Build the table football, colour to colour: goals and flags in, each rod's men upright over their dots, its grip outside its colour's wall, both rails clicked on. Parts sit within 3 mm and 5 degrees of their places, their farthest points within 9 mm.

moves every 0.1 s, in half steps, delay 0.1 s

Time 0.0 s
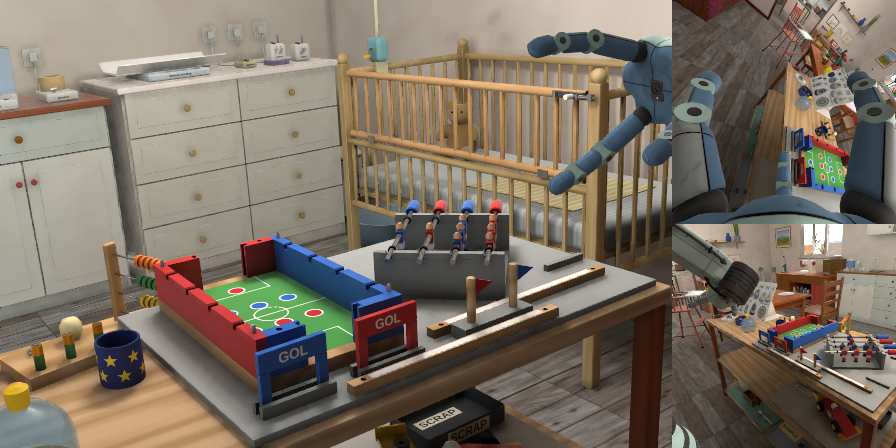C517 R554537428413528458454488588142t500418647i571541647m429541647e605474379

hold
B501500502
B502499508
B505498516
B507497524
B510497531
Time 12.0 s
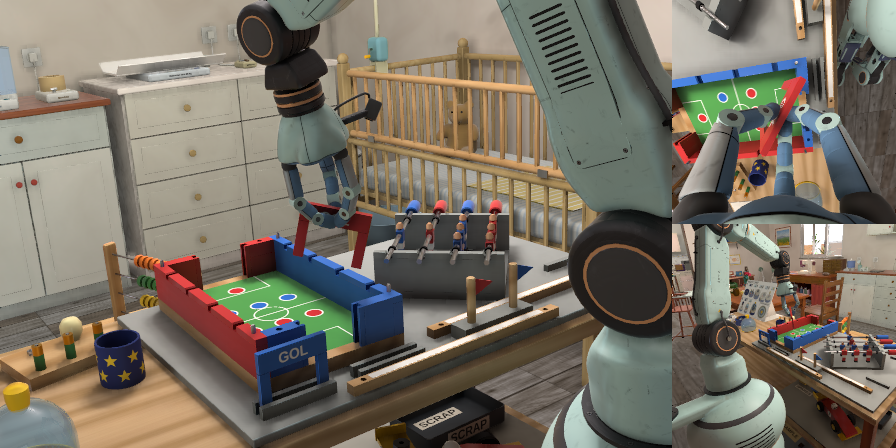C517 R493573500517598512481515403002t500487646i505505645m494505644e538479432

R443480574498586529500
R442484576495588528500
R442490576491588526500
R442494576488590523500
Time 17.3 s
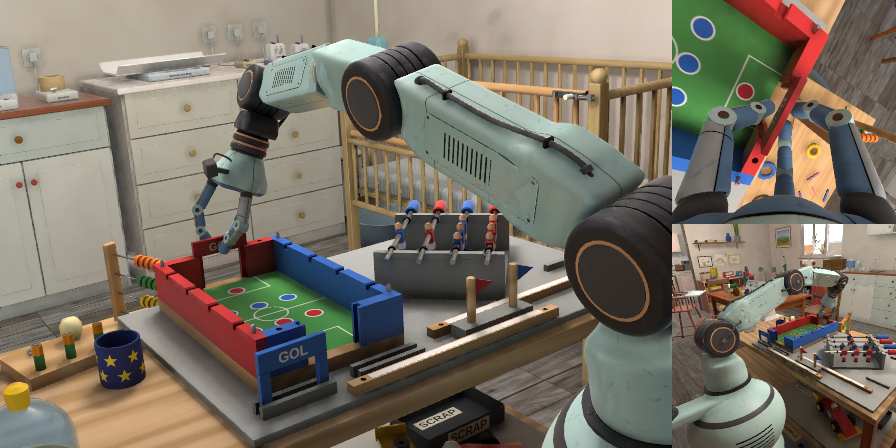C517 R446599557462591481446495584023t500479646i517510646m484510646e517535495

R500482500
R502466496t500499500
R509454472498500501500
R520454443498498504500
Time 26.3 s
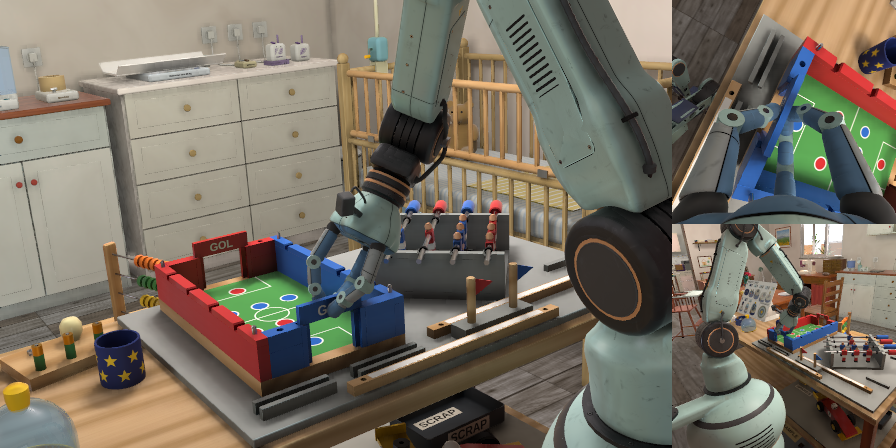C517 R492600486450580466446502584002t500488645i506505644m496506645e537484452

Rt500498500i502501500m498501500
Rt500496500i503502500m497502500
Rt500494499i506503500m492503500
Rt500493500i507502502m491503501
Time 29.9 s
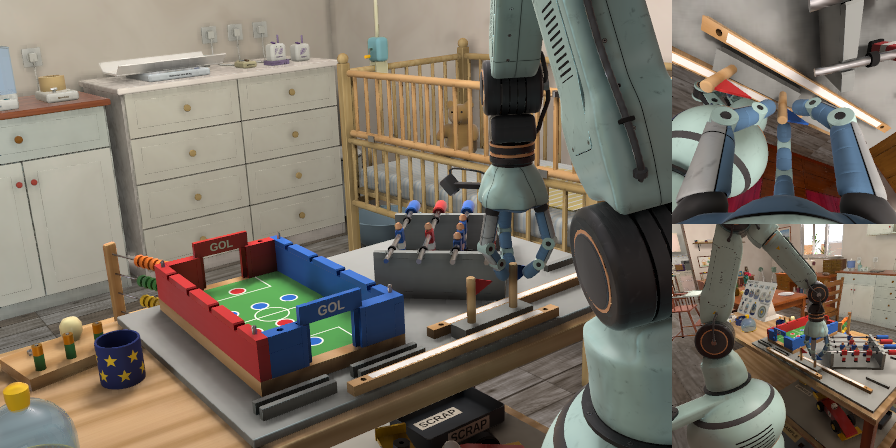C517 R556602515500600500584499554024t500480647i517510646m483510646e551479451

hold
Rt500505500i496498500m504498500
hold
Rt500505500i496498500m504498500
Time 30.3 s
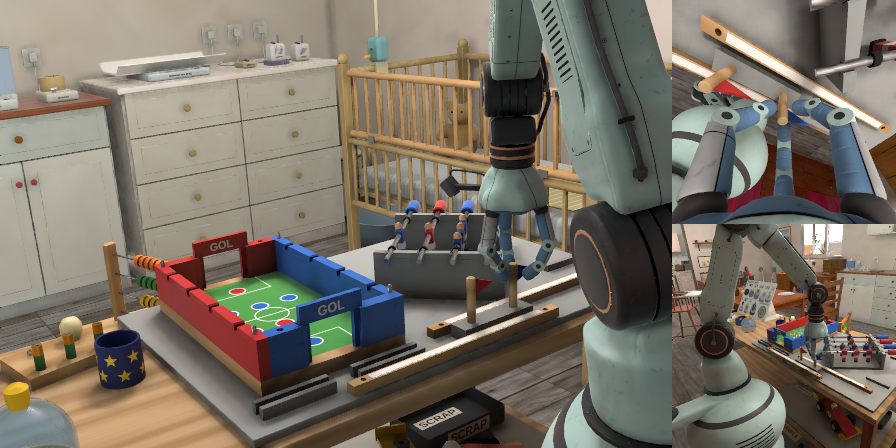C517 R556602515500600501584499554020t500483647i516509646m484509646e551479451

Rt500505500i496498500m504497500
Rt500505500i496498500m504497500
Rt500505500i496498500m504497500
Ri496497500m502499500
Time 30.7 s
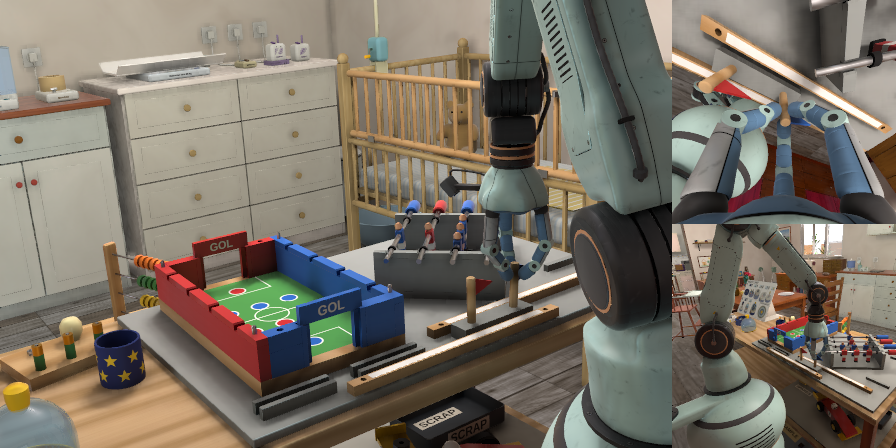C517 R556602515500600501584499554010t500488647i512507647m488507647e551479451

Rt500506497i493496496m507496496
Rt500511493i486491490m515492490
Rt500516490i480488486m521488486
R500492500m519489487
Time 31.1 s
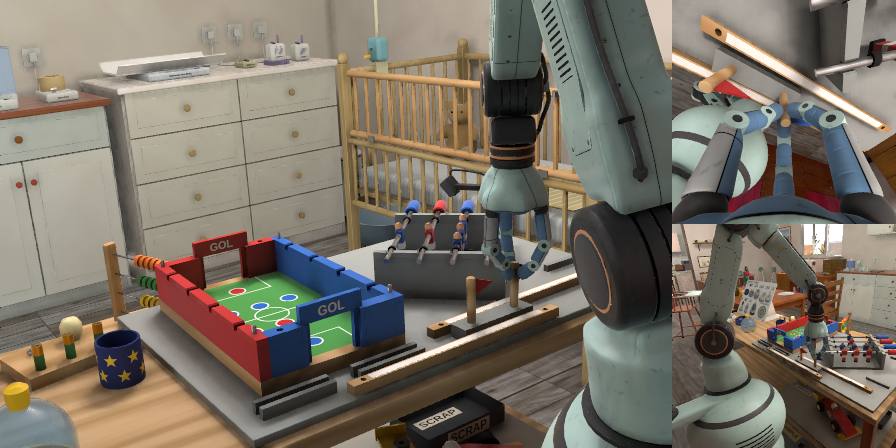C517 R556602515500600501584499554006t500490646i510505646m489506646e551479451

R500478500i481490487
R494454497500498500500t500514492
R484428493500492500500
R465418483500480500500
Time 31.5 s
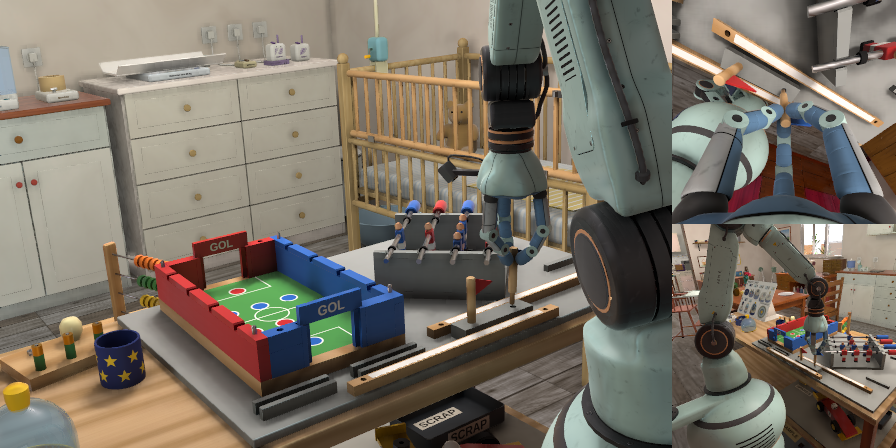C517 R555592514500600501582499557006t500491646i510505646m489506646e552477444

R438420471500464500500
R416434460498454501500
R405448455498448501500
R401462455498444501500
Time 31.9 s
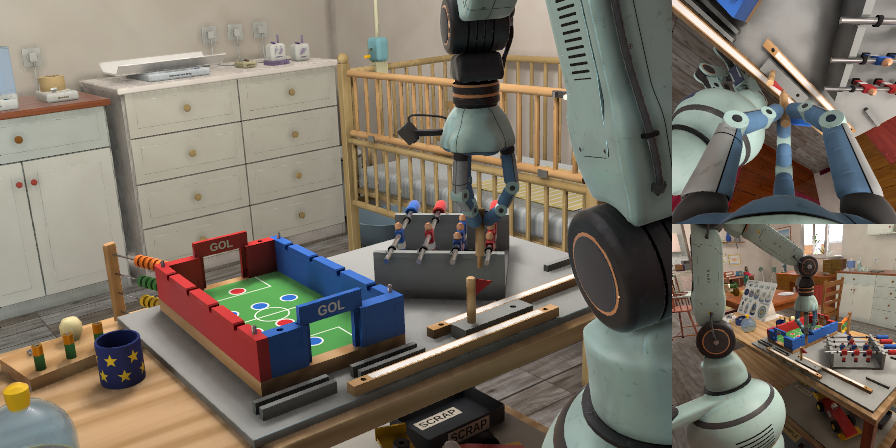C517 R541578507500600501564499576006t500491646i510505646m489506646e551475431

R397470452498442501500
R396478451498442501500
R396484451499442503500
R395488452499442503500
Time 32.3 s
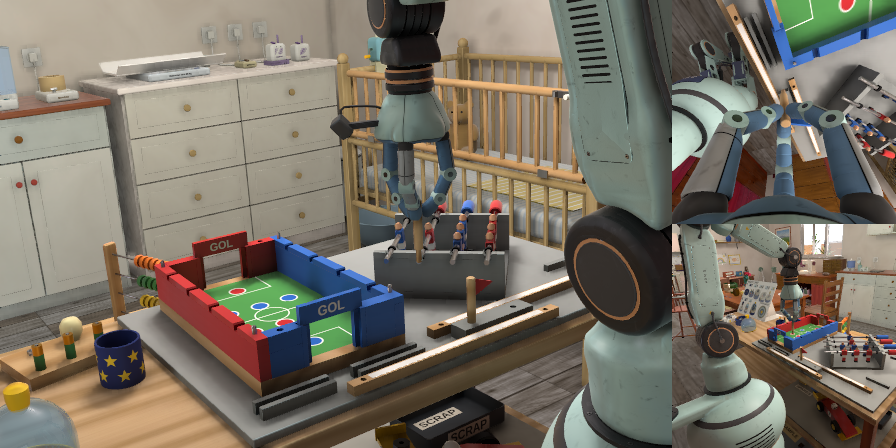C517 R516572495500600501521499598006t500491646i510505646m489506646e551475422

R392492451498440501500
R395500452498442501500
R392504451498442504500
R397510452498444504500i481491487m519490487
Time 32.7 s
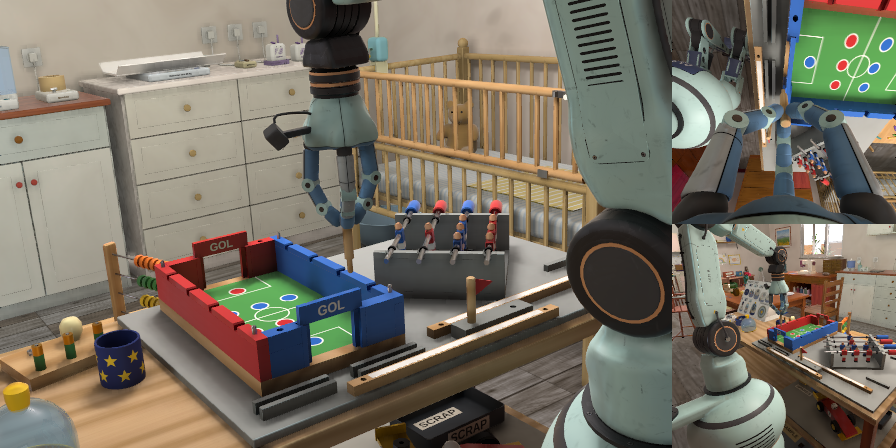C517 R496571485500600501483499599006t500491646i510505646m489506646e549476422

R405516455499448503500
R427526465499460503500
R453538478498474501500
R476542490498486501500
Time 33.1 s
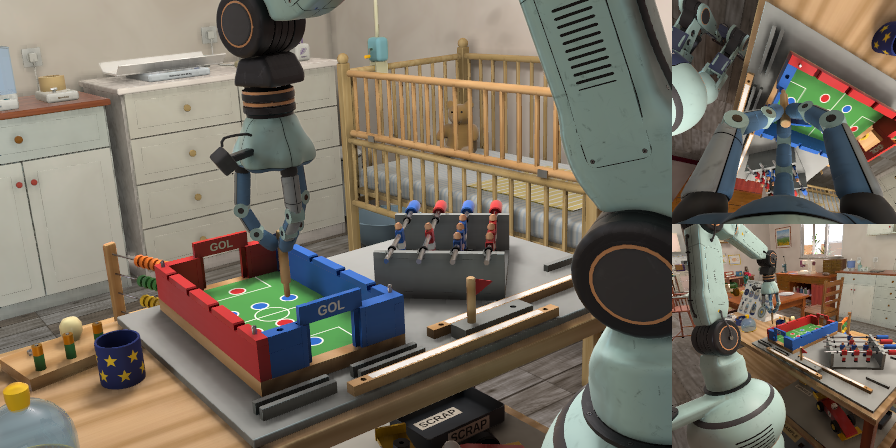C517 R478575476499600501451499587006t500491646i510505646m490506646e542477425

R490534499
R497522499
R500512500
R500506500
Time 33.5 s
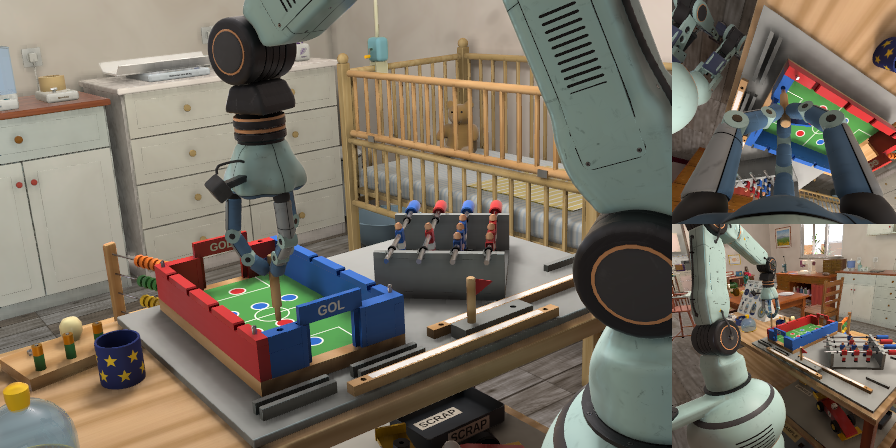C517 R476581475499600500447499585006t500491646i510505646m490506646e538479427

hold
hold
hold
R502506496505496502500
R503512494508494502500
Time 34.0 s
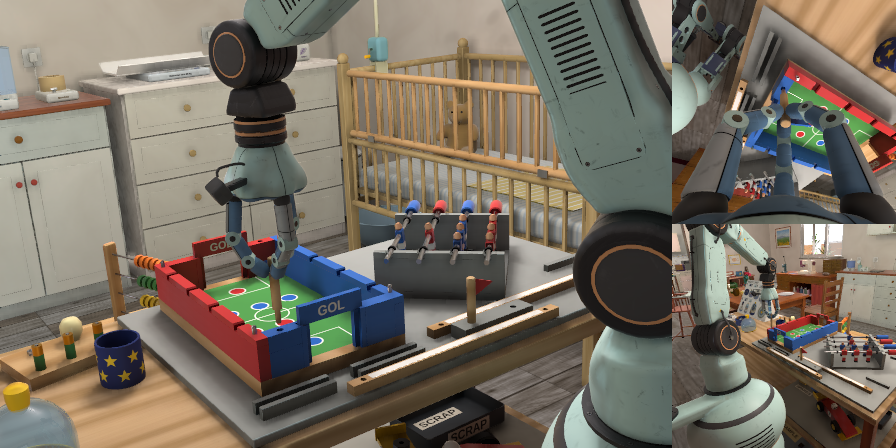C517 R476582475499600501447499585006t500491646i510505646m490506646e538479427

R504516495
R502518499501498502500i480492487
R498514501
R500510500
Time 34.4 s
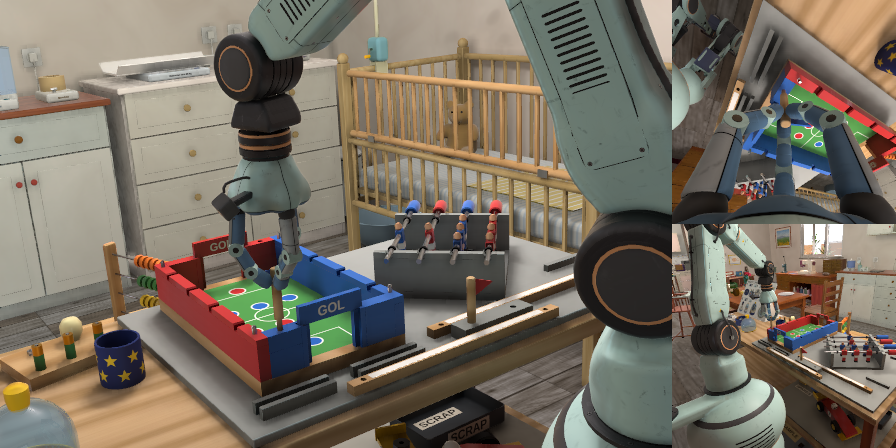C517 R476585474497600504445495583006t500491646i510506646m489506646e539479427

hold
R500504500
hold
hold
R499512498502502499500
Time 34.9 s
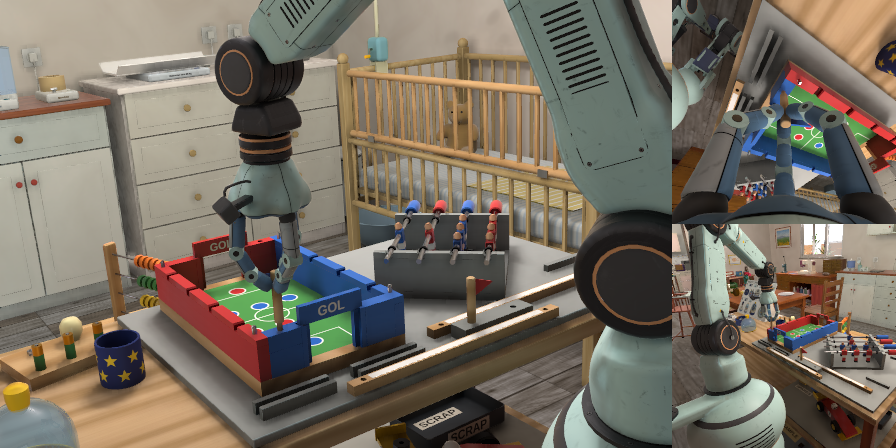C517 R476586474497600504445495583006t500491646i509506646m489506646e538479427

R501520497503504498500
R501520497502504499500
R500516500
hold
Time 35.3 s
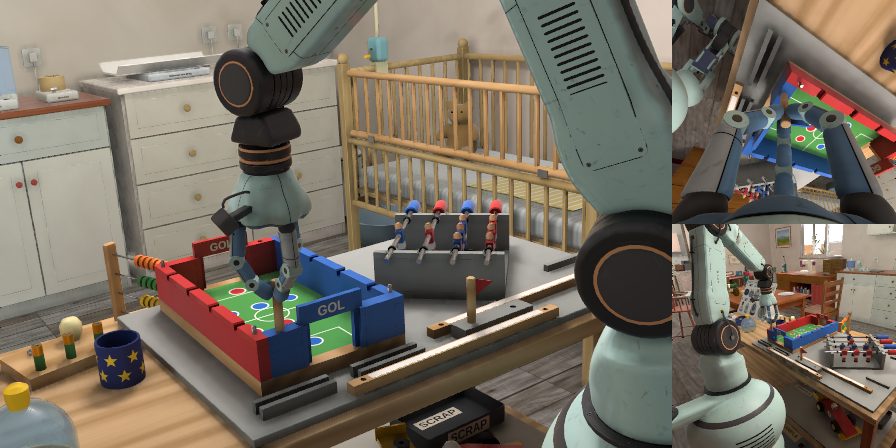C517 R476589474497600506447494584006t500491646i509506646m489506646e537479427

R500508500
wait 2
R500504500t500510495i486493492m515492491
R500500500t500503499i495498498m506497498
Rt500499500i501500500m499500500
Rt500497500i502502500m497501500
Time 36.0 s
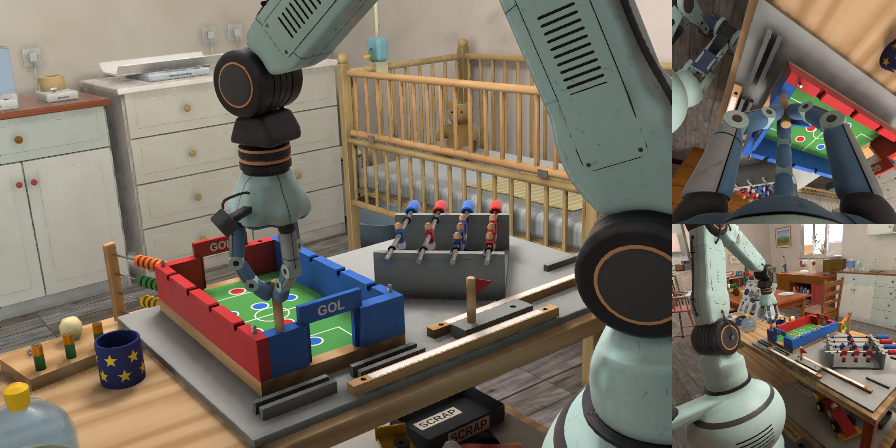C517 R476588474497600506447494584006t500491646i510506646m489506646e537479427

Rt500495499i504502499m496502499
hold
Rt500496500i502501500
Rt500497501i502501501m500501501
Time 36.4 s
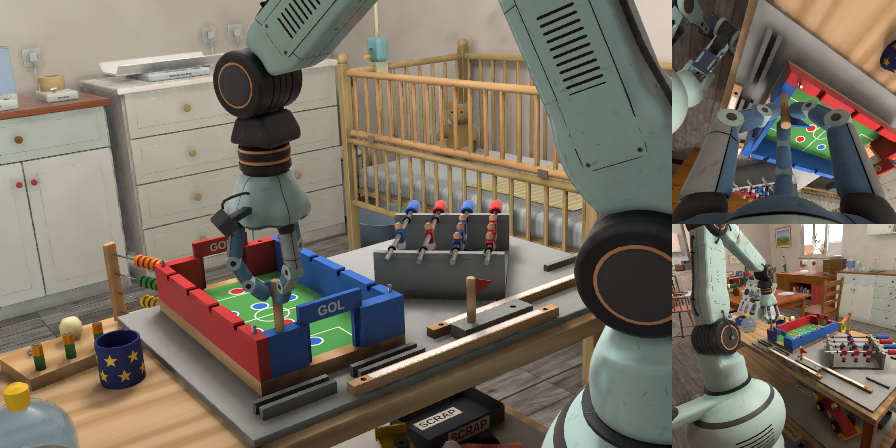C517 R476589474498600505447494584015t500486645i513508645m485508645e537479427

R500496500t500496501i503501501m498501501
R500484500t500496501i503501501m498501501
R505470502500504500500
R528460514500520500500
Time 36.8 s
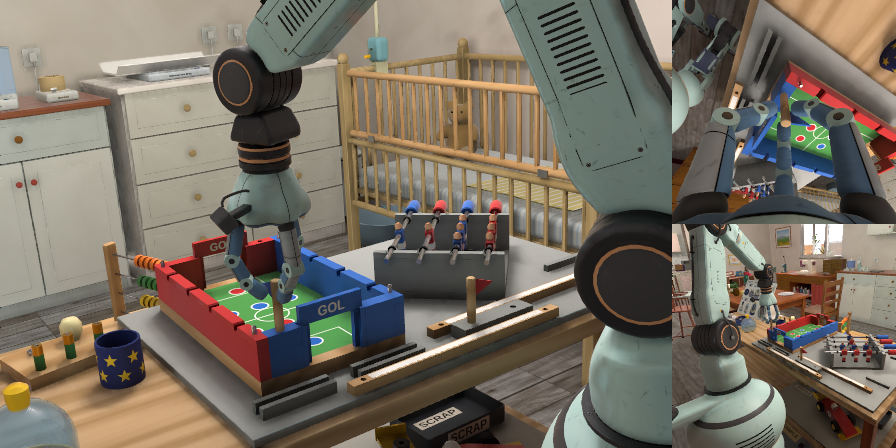C517 R476586474498600505447494585022t500481646i516509646m483509646e539479426

R556458526502538499500
R580470535501556497500m500501500
R594482541501568497500
R601492544503572498500
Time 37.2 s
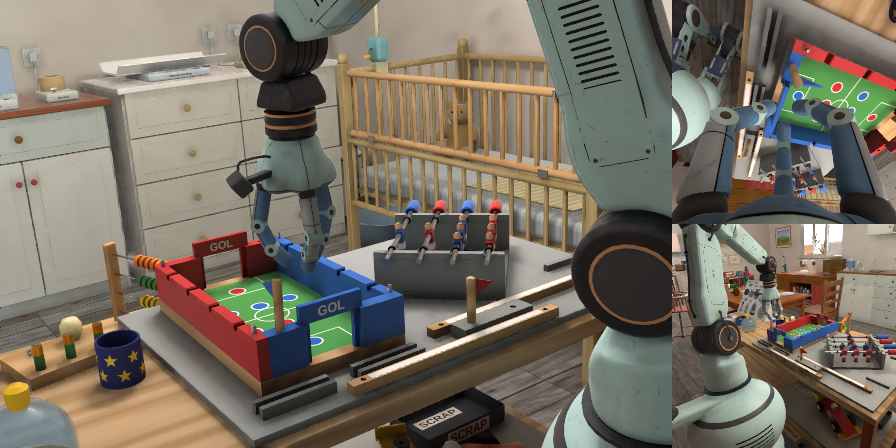C517 R490579480500600506477494597023t500480647i517510646m483510646e547476423

R599498545503572498500
R599504545503572498500
R601508544505572497500
R601514544507572496500
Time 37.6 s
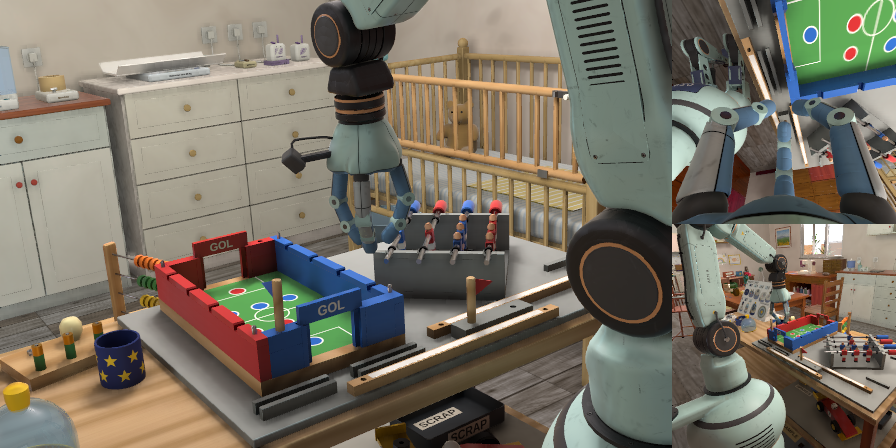C517 R512579491503600506531493595023t500480647i517510646m483510646e551475421

R598518543507572496500
R590526541508564498500
R580534535506556499500
R559540527505542497500
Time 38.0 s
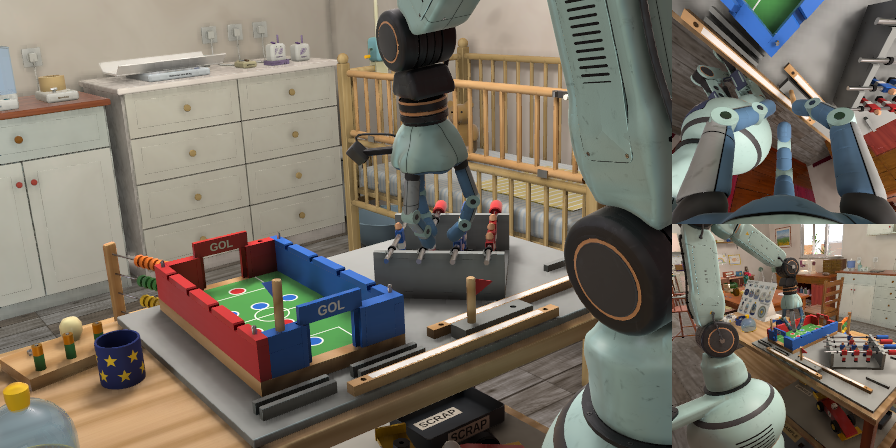C517 R530582499507599508569489571023t500480647i517510646m483510646e550475424

R540544519505528497500
R519538510503514498500
R505526502
R500514500
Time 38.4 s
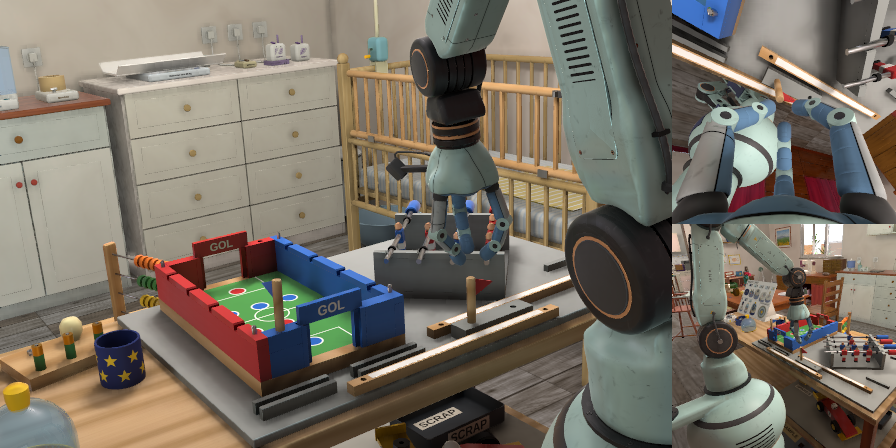C517 R539591503510599508584487553023t500480647i517510646m483510646e548476431

hold
hold
R499512498
R497526499
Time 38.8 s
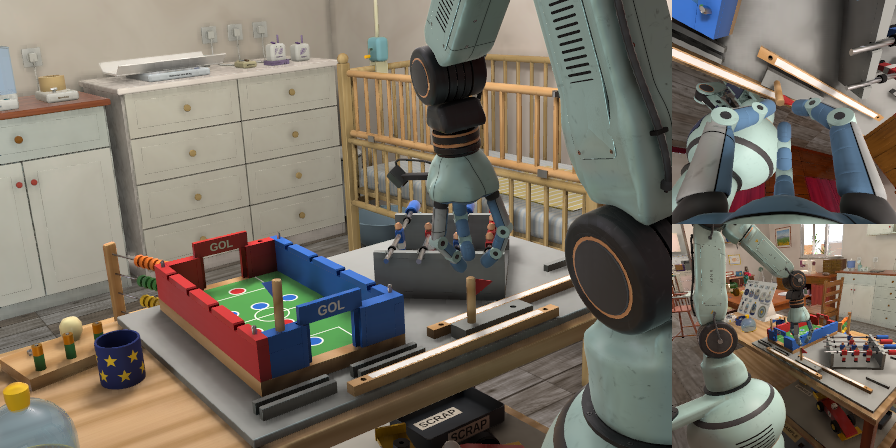C517 R539592503510599508584487553023t500480647i517510646m483510646e548476432

R498536501
R500536500502502499500
R500528500
R499518498500500500500
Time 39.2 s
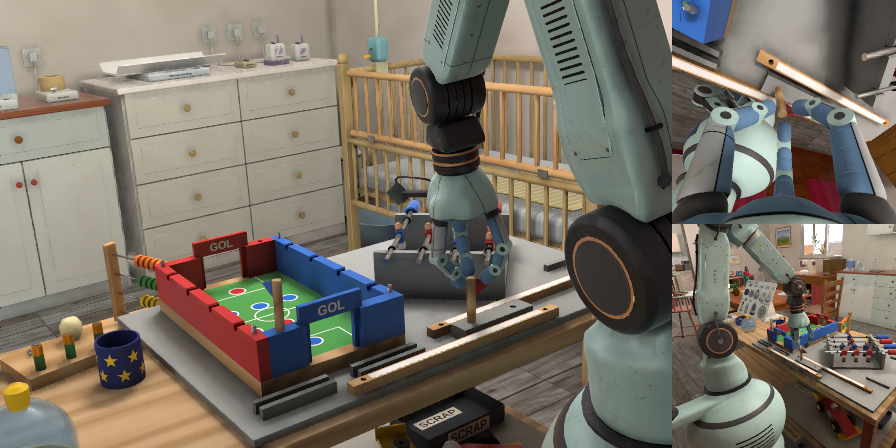C517 R539599503511599509584486553023t500480647i517510646m483510646e546477436

R500510500
hold
hold
hold
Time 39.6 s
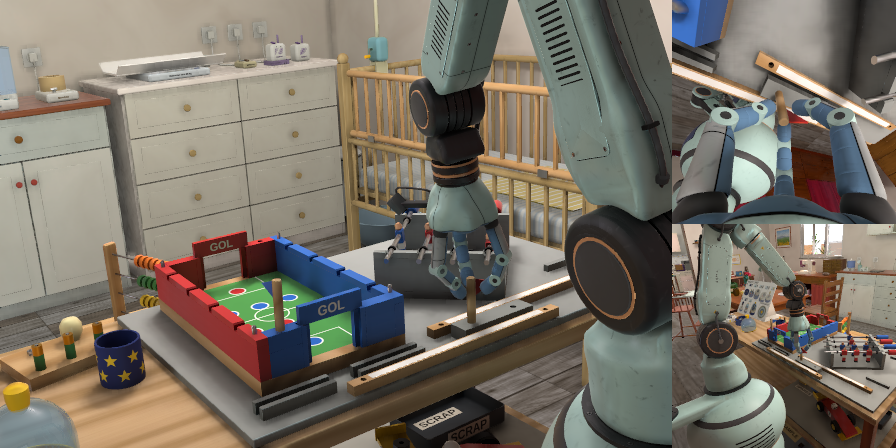C517 R539602503511599509584486553023t500480647i517510646m483510646e545478438

Rt500505500i496498500m504497500
R502500499
Rt500505500i496498500
Rt500505500i496498500m504498500
Rt500505500i496498500m504498500
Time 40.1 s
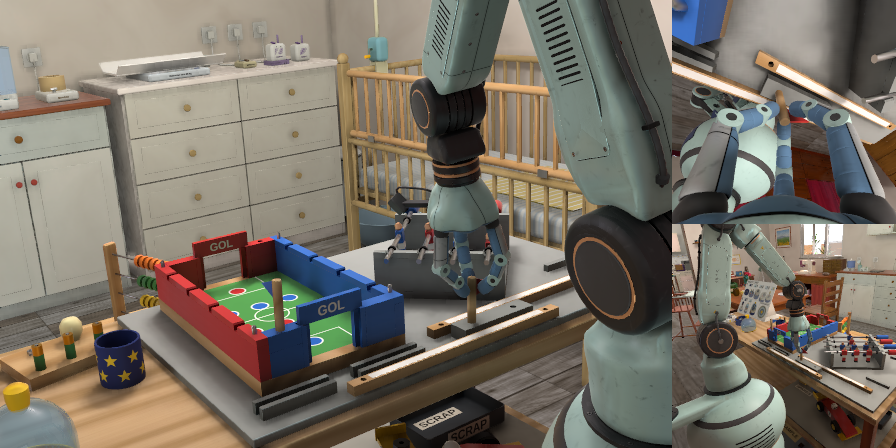C517 R539602503511599509584486553014t500486647i513508647m487508646e545478438

Rt500505500i496497500m504498500
Rt500501499i499499499m501499499
Rt500506496i491495495m508495495
R500500500t500512493i484491490m515491490
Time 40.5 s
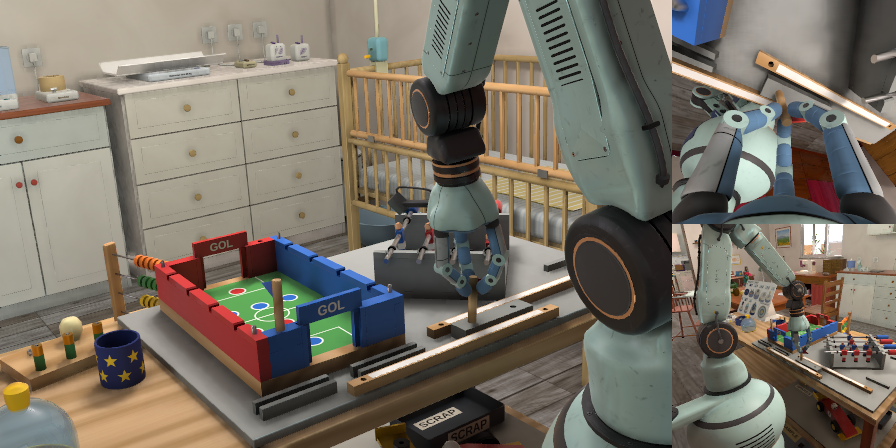C517 R539602503511599509584486553009t500489646i511506647m489506646e545478438

Rt500516491i480489486m520489487
R500492500i481489487
R500476500
R492456507500494500500t500514492
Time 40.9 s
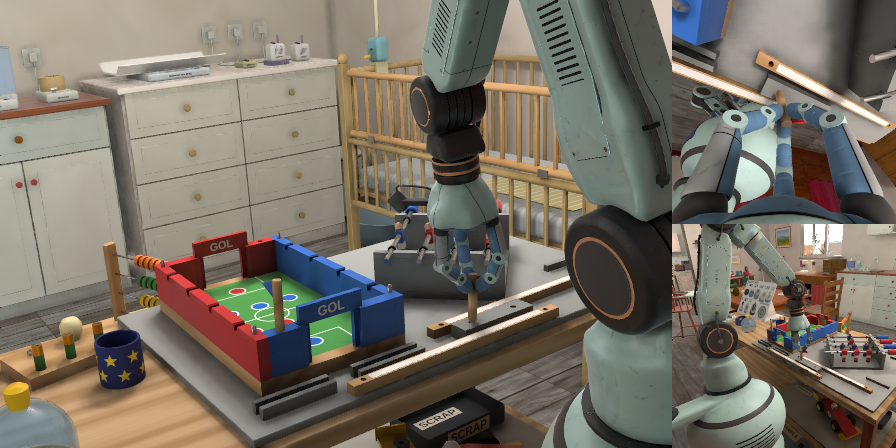C517 R539599503511599509584486553006t500490646i510505646m490506646e546477436

R477436520500486500500
R454432537498474501500
R433444556497462502500
R418458570497452502500
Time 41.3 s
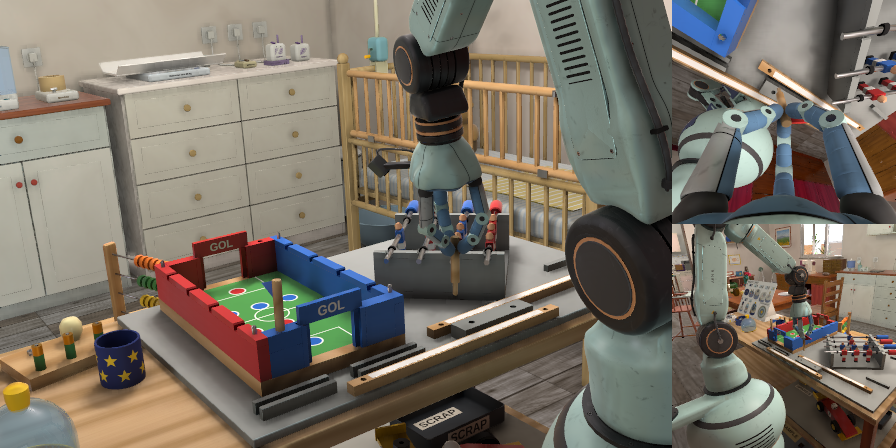C517 R530586511508599509572488568006t500490646i510505646m490506646e546477435

R413470574497448502500
R411478574497448502500
R411482574499448503500i481491487
R412486575500448504500
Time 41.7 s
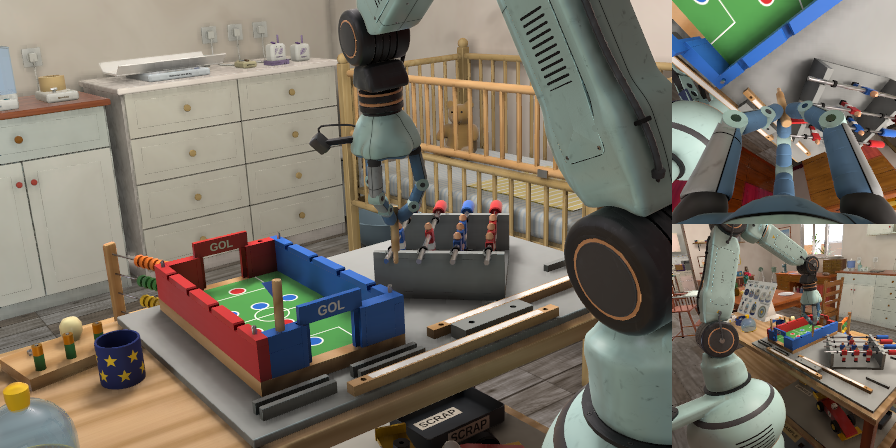C517 R513581524505599509545490589006t500490646i510505646m490506646e541480444

R412488575500446504500
R410492576501446502500
R409494575502446503500
R409496575502446503500
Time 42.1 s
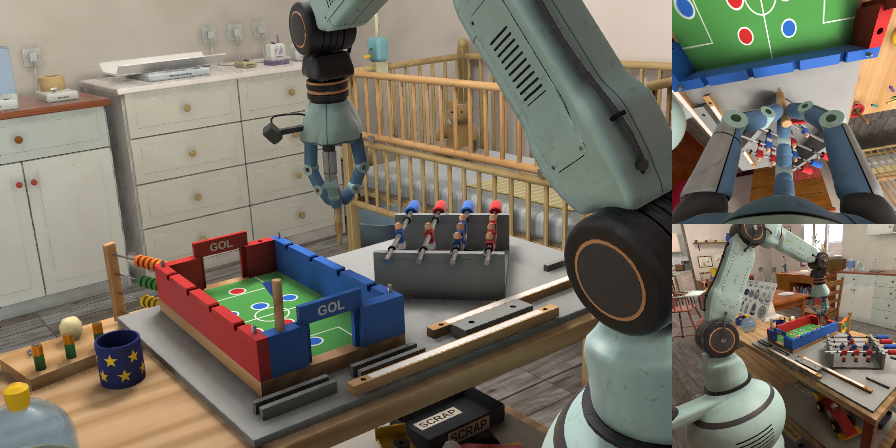C517 R490578542499600510501490600006t500490646i510505646m490506646e530491462

R410496576504446502500
R415500573504450502500
R421502568505454504500
R431504557505460504500
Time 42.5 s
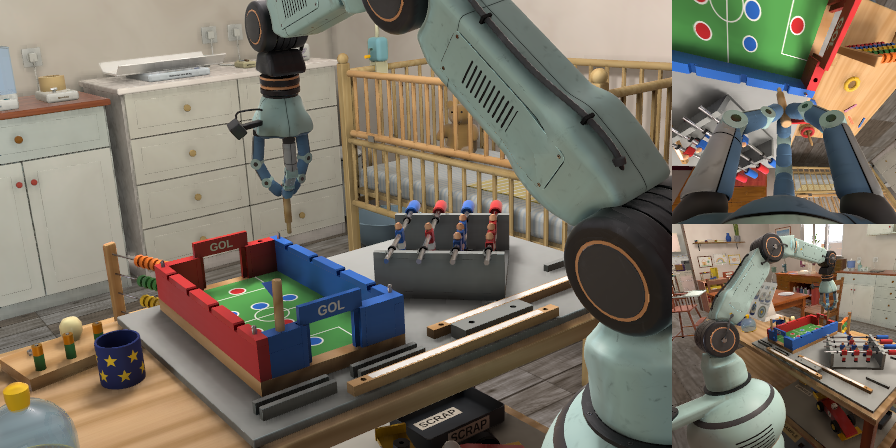C517 R471578558494599510464488592006t500490646i510505646m490506646e521507478

R445506545504468502500
R463508532504478502500
R480514518503488501500
R492512507
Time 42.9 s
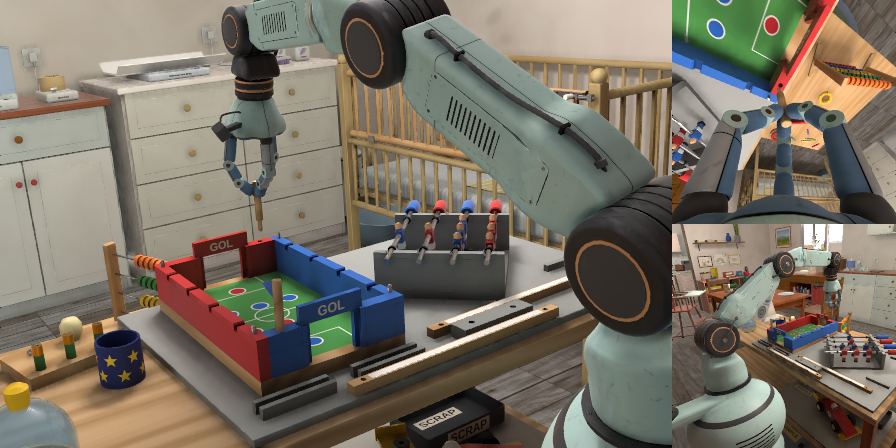C517 R462579564491599511448486584006t500490646i510505646m490506646e518518486

R497508502
R501504502501500502500
hold
Ri481492488
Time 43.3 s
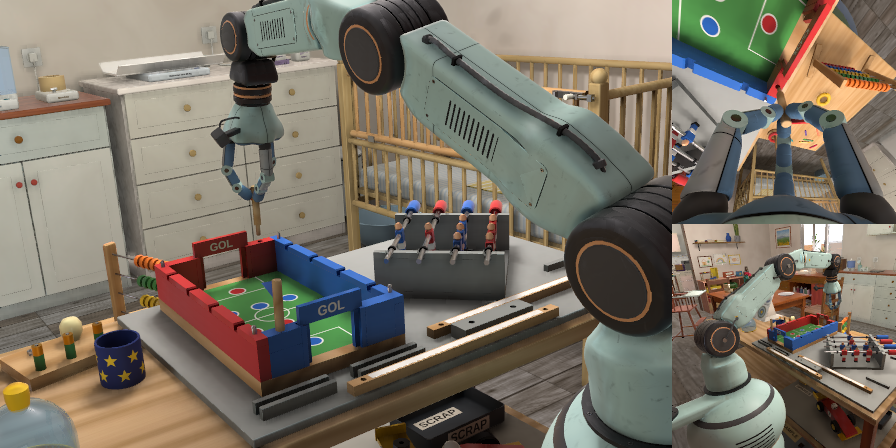C517 R462581565491599511448486584006t500490646i510505646m490506646e517520486

hold
hold
R500506500
R502514499500498500500
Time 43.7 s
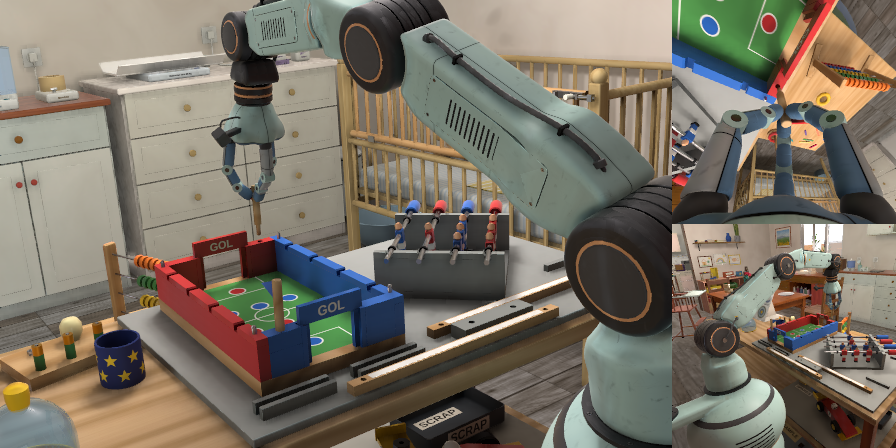C517 R462581565490599511448485584006t500490646i510506646m490506646e517520486

R502518499
R502518499
R500516500
R500510500
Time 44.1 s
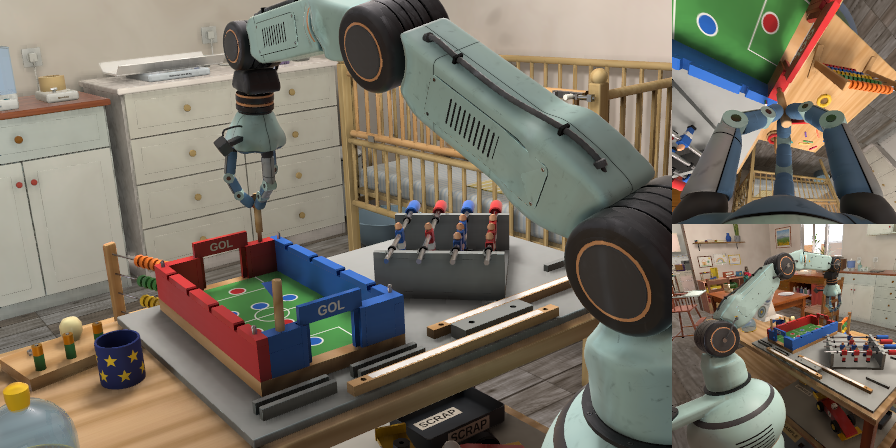C517 R462585565490599511447485583006t500490646i509506646m490506646e517519486

R500506500
hold
hold
R499512498500502500500
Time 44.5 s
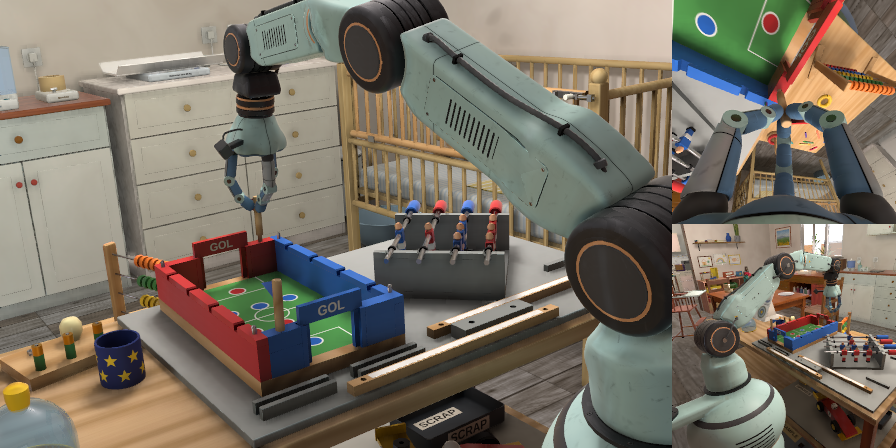C517 R462586565490599511447485583006t500490645i509506646m490506646e517519486

R499522498502504499500
R499522498
R499516498
R500510500
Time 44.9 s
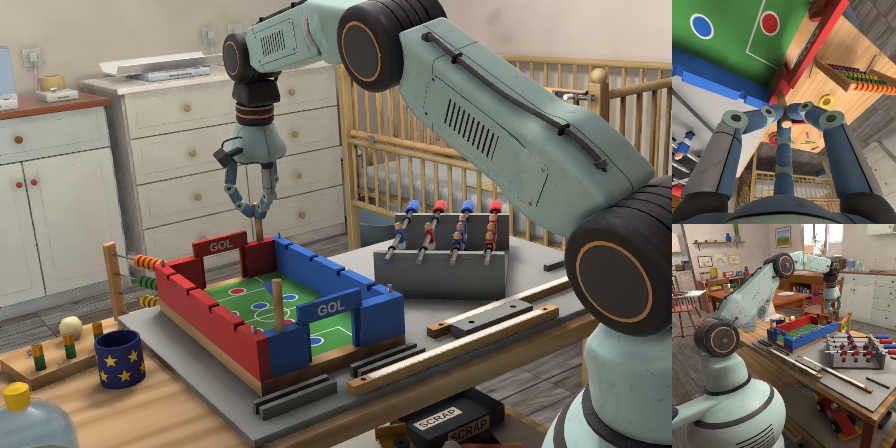C517 R462588565491599512448485584006t500491645i509506646m490506646e517519485

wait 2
R500506500t500507497i490495495m510494495
R500502500t500501500i499500500m501500500
Rt500498500i502501500m498501500
Rt500496500i503502500m497502500
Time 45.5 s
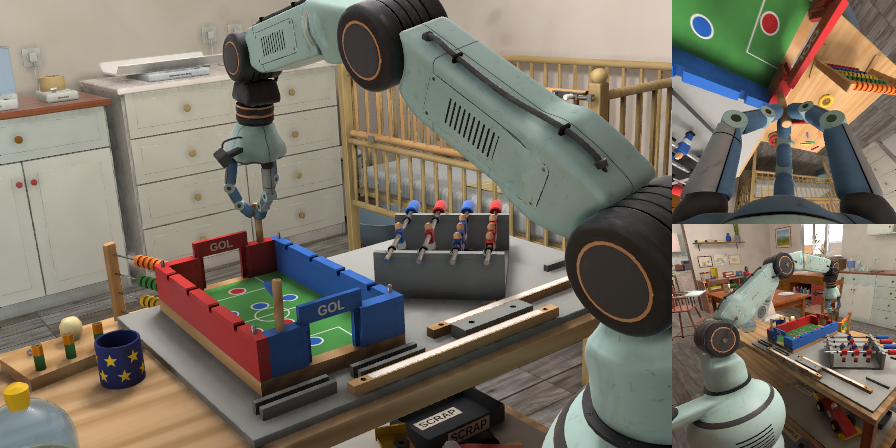C517 R462588565491599512448485584008t500490646i511507646m489507646e517519485

R500502500t500496499i503502499m497502499
hold
Rt500497500i502501500m498501500
Rt500497501i502501501
